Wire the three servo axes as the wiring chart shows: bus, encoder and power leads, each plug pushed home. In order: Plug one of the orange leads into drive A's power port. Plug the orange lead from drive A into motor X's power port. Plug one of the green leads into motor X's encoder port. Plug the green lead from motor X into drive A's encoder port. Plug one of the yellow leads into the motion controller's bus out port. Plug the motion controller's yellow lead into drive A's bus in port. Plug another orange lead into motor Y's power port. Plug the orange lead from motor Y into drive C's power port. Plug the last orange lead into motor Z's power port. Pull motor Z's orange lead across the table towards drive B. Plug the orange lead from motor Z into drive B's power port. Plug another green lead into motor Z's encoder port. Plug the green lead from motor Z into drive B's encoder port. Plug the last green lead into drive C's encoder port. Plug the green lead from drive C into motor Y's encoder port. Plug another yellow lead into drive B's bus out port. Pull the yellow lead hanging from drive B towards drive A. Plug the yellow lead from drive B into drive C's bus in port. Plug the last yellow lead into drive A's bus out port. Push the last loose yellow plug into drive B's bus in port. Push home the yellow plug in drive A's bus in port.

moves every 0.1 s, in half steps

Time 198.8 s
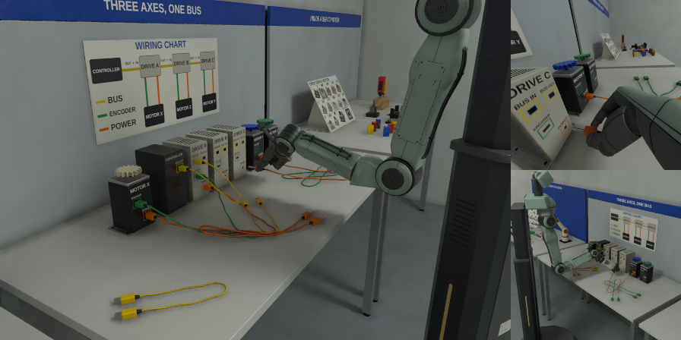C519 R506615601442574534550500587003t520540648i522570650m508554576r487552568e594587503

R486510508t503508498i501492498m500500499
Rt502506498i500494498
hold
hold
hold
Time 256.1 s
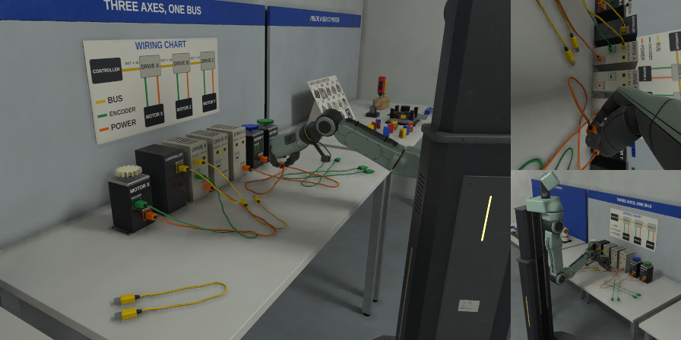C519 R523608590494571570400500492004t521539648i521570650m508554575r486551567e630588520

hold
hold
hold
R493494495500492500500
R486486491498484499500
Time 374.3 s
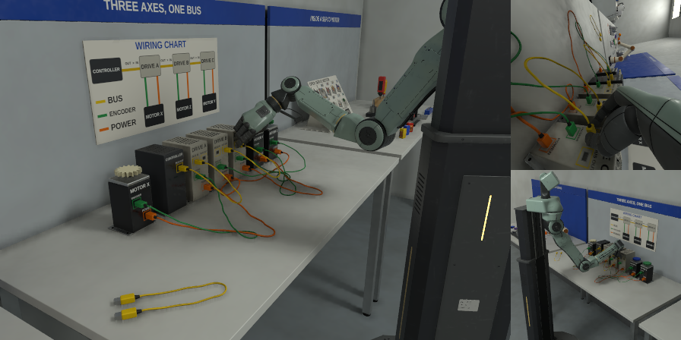C519 R487592601442574533450500413005t523539648i523572650m509554576r486552568e592572556

Rt501496500i500504500
Rt499493500i499507500m500499506r500498505
Rt498496501i498505501m500499507r500499506
R508494495t497497501i498503501m499500507r500499506
R517486487m499500507r500499506
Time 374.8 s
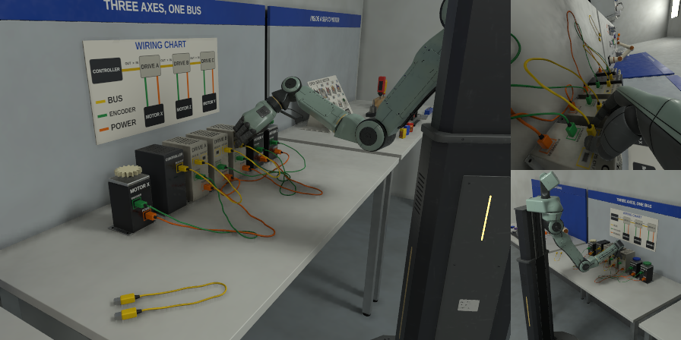C519 R487592601442574533450500413013t521533648i521579650m509553582r486550573e593573556

R523474477m500498505r500498505
R526466465499500502500m500499504r500498504
R521470444496500505500m500500502
R511474423493500506500r500500501
R498484406494498504500m500500501r500500501
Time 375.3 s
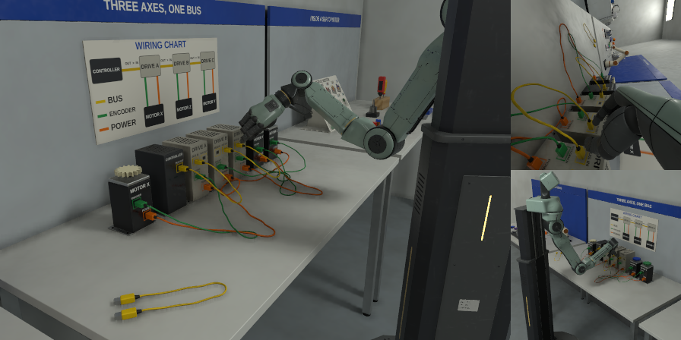C519 R493584587440573531450496414014t520532649i521579651m508552589r486548579e598578549

R487496395494496504500m500500501
R479506390493494506500
R474512390496492505500
R473516392498490506500
R471518393498488506500
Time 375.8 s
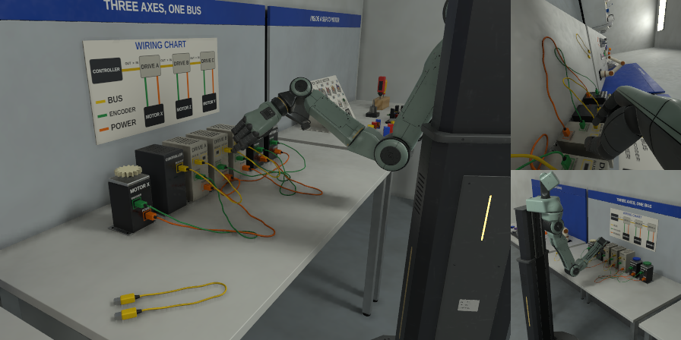C519 R487585557435572525455491411014t520532649i521579651m508552590r486548580e602582536

R469520393501488504500
R469520393503486503500
R468518397505486504500
R468516401505486504500
R471514411505486504500
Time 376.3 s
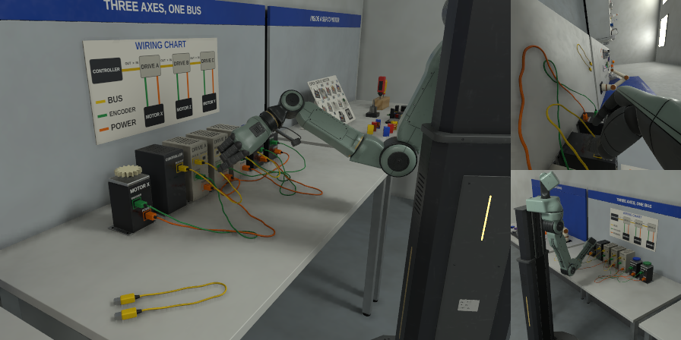C519 R478590528431569520466493406014t520533649i521579651m508552590r486548580e601583528

R474510420506486507500
R476506432509486505500
R479504441507486505500
R484502451505488504500
R488500462505492504500
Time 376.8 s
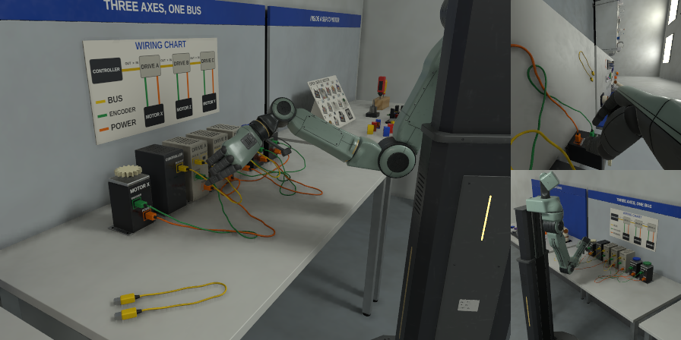C519 R471592509426565516478499402014t520533649i521579651m508552590r486548580e597582523

R493498478504494501500
R498498493502496501500
hold
hold
R500500500
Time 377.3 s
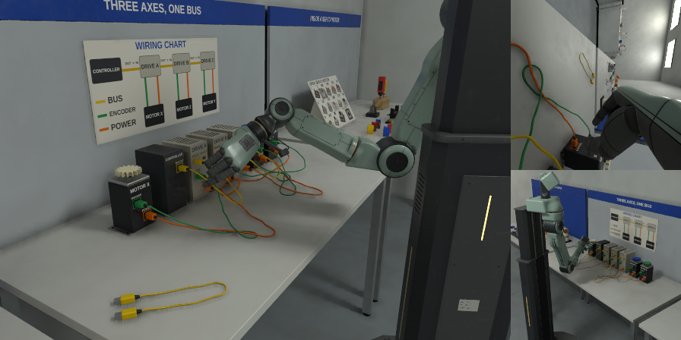C519 R470592506425564515481500402014t520533649i521579651m508552590r486548580e596581522

hold
B498500501
B490500506
B477500513
B464499520
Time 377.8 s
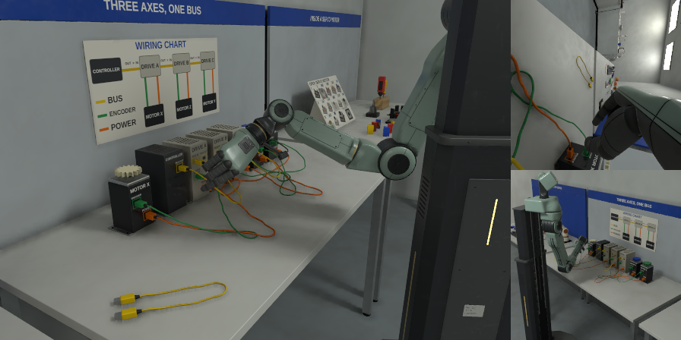C519 R469592496424564512484500401014t520532649i521579651m508552590r486548580e595581517

B455499526
B450499527
B451499527
B455499526
B463499521
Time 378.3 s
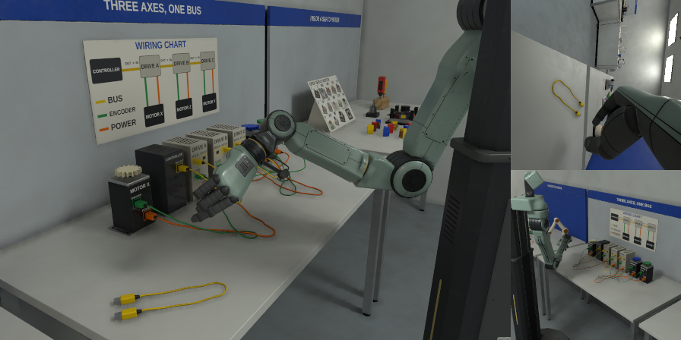C519 R470592452423564505494501400014t520533649i521579651m508552590r486548580e593581487

B474500515
B488500506
hold
hold
hold
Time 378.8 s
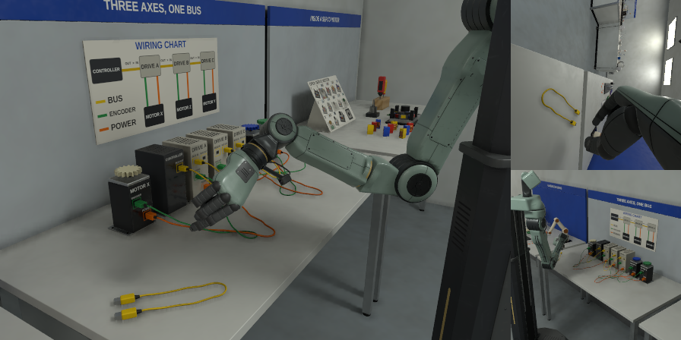C519 R471592445423564504495500400014t520533649i521579651m508552590r486548580e593581479

hold
hold
hold
hold
R499502502
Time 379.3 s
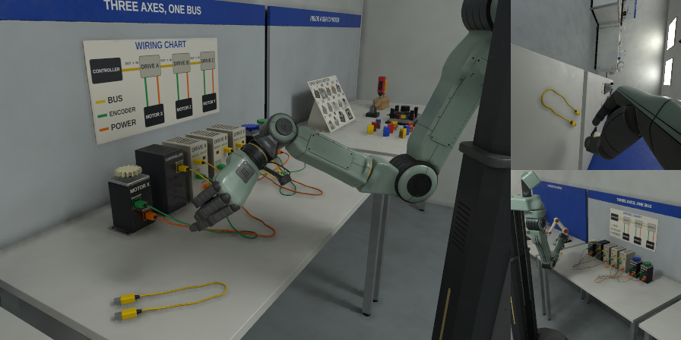C519 R470592445423564504496500400014t520533649i521579651m508552590r486548580e593581479

R501514498e500514500
R501530498e500532500
R500544500e502542501
R499548502e502542501
R502548501e502542501
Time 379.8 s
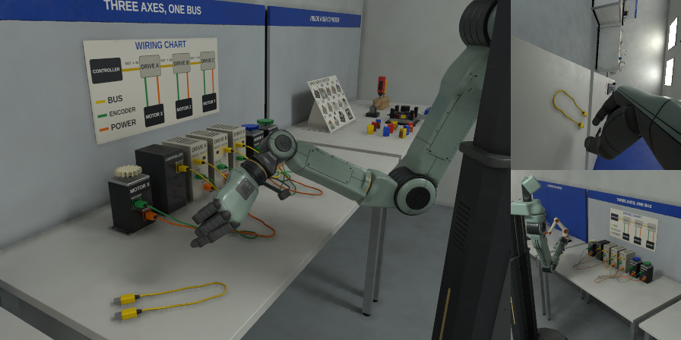C519 R470602444423564504496500400014t520533649i521579651m508552590r486548580e593589479

R500538500e500540500
R500522500e496536501
R500508500
hold
hold
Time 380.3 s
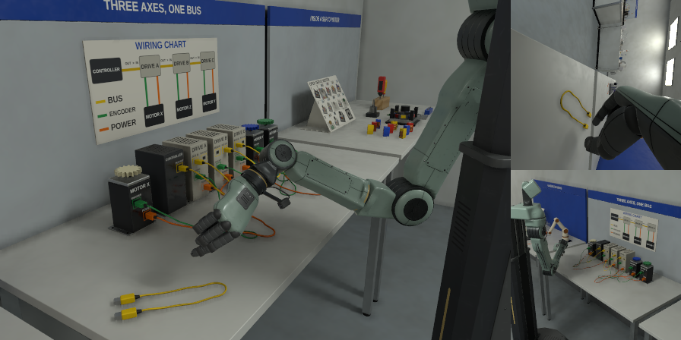C519 R470607444423564504496500400014t520533649i521579651m508552590r486548580e593596479

hold
hold
R490498492500496500500
R477498481499490502500
R464500470501486504500
R452504461501482504500
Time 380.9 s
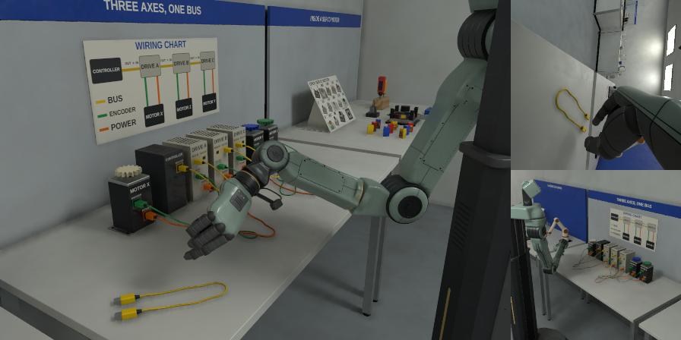C519 R467606441422563500501500400014t520533649i521579651m508552590r486548580e587594478

R443508453498476506500
R436510449498474506500
R438512449498474506500
R443514452498476506500
R451518459498480506500
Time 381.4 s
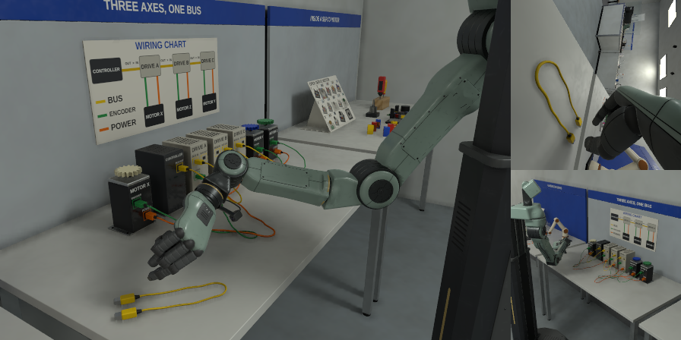C519 R449610426422559480525500403014t520533649i521579651m508552590r486548580e568582475

R461520467499484504500
R474524478499488502500
R485524488499494502500
R495518496
hold
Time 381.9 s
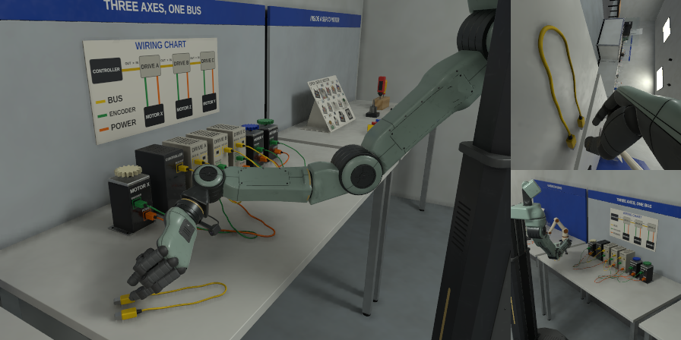C519 R442616420422557472534500406014t520533649i521579651m508552590r486548580e558574474

R500500500500498500500
hold
hold
R502500501
hold
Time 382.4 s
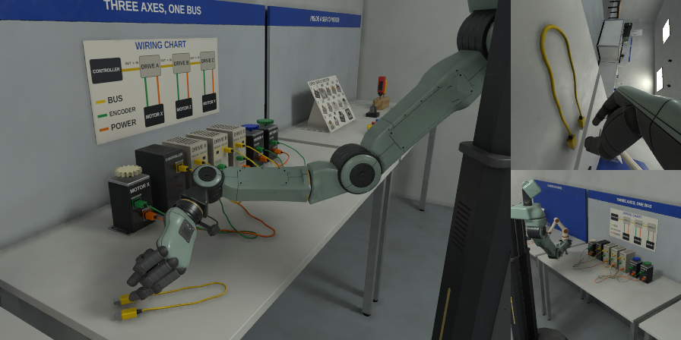C519 R442616420423557471535500406014t520533649i521579651m508552590r486548580e558573474

R499500504
R490500511
R482504519
R481516523
R482528519
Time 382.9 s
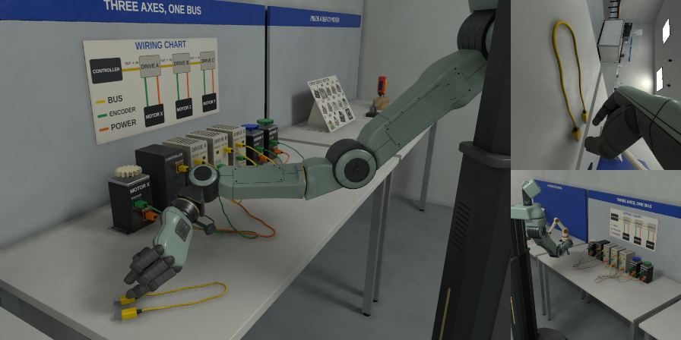C519 R439617424423557471535500406014t520533649i521579651m508552590r486548580e555570475

R490532509
R496528505
R499522502
R502512501
R502506501
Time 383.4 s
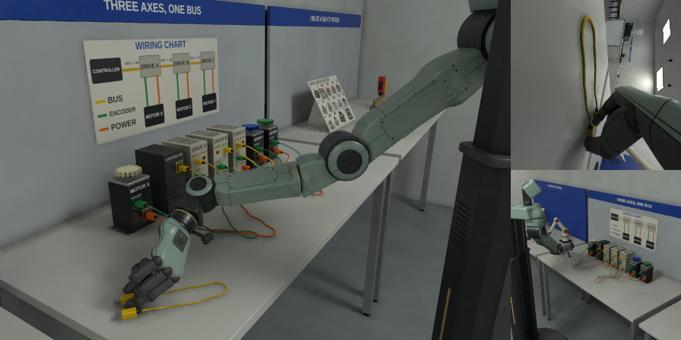C519 R438624425423557471535500406014t520533649i521579651m508552590r486548580e551566476

hold
hold
hold
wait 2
R499500497
hold
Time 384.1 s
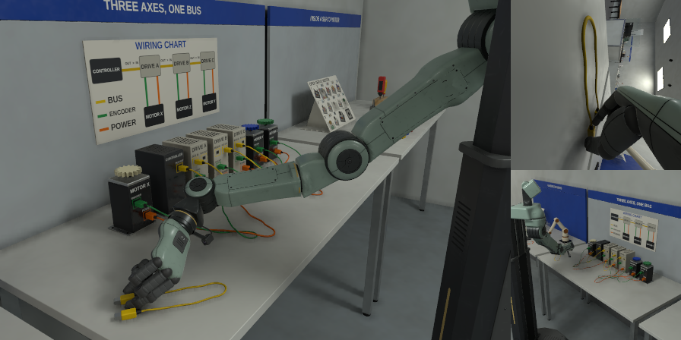C519 R437624425423557471535500406014t520533649i521579651m508552590r486548580e551566476

hold
hold
Rt499503500i500496500
Rt499505500i500493500
hold
Rt500504500i501493500
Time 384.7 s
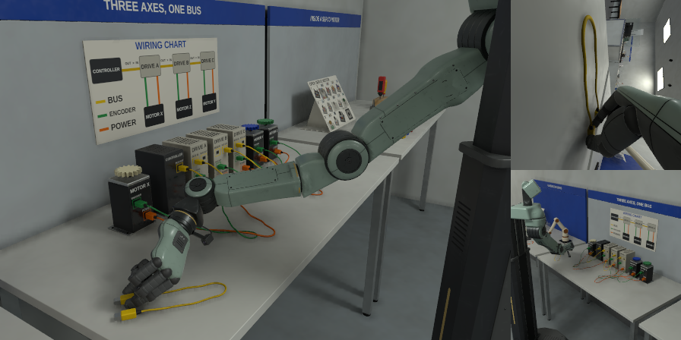C519 R437625425423557471535500406006t519537649i521573651m508552590r486548580e551566476

Rt500504500i501493500
Rt500504500i501493500
Rt501502499i501495498
Rt501509497i502489496m500500497r500501498
Rt502516495i503484494m500499496r500500496
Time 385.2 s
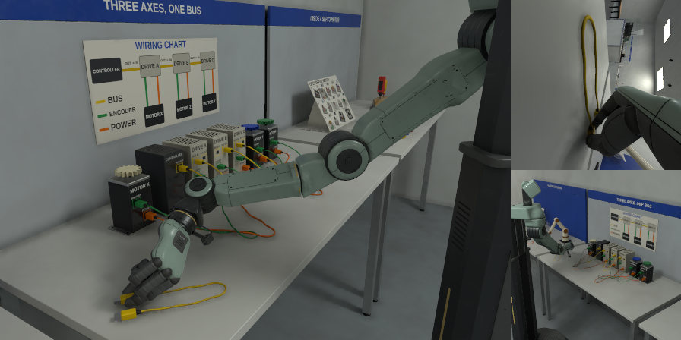C519 R437624425423557471535500406003t519538648i522568651m508552588r486549578e551566476

hold
Rt502516495i503484494m500500496r500500496
Rt502516495m500500496r500500497
R502500501t502517495i502483493m500500496r500500497
Rt502518495i502481493m500500496r500501497
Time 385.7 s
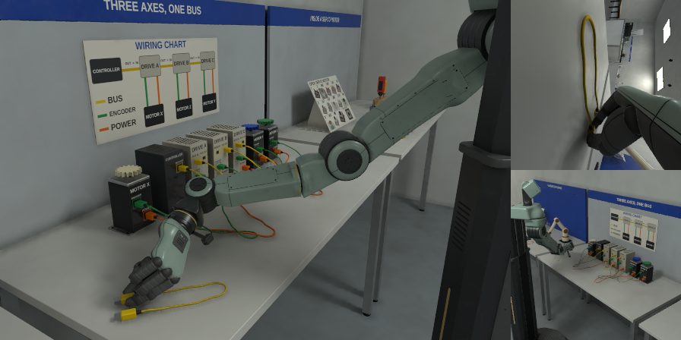C519 R438624425423557471535500406002t519539648i522568650m508552582r486548573e551566476

Rt503518495m500500496r500501497
Rt503514496i502486495m500500496r500501497
Rt502508498i501491497r500501497
Rm500501498
R500494500t502508498r500501498
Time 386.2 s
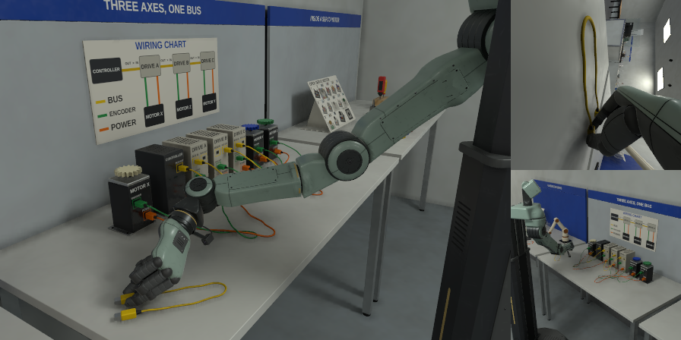C519 R438624425423557471535500406003t519539649i521569651m508552577r486550569e551566476

R501484504m500502499r500502499
R504472512500502500500
R509460522500506500500
R513452535500508500500t502509498m500500499
R519448547500510500500t502511497i502489496
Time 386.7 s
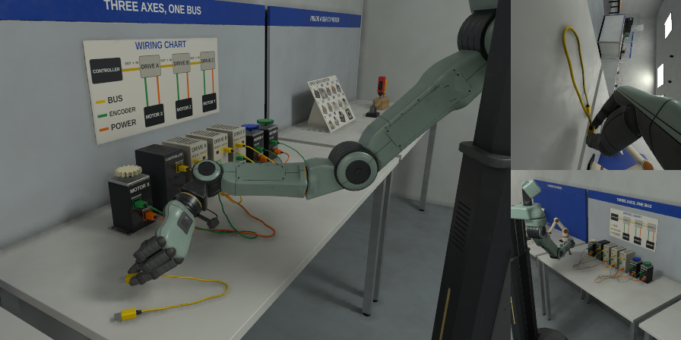C519 R440614431422557475530500405004t519538649i522569651m508554576r486552568e557573478

R523446560500512500500t502513496i502487495
R526446574500514500500t502515495i502485495
R529446585499518502500t503518495i503483494
R532448593499520502500t503518494i503482493
R534450598500520500500
